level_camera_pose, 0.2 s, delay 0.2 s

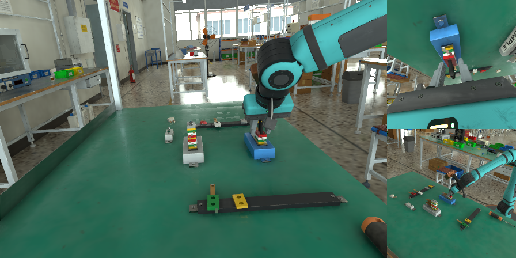R 170 246 662, -1 83 56, -100 0 -2, 32. Base. Camera 314, -2 33 94, 100 6 0
R542562416499583556400500498032 B500500500

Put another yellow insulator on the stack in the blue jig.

R543553417499583556400500498032
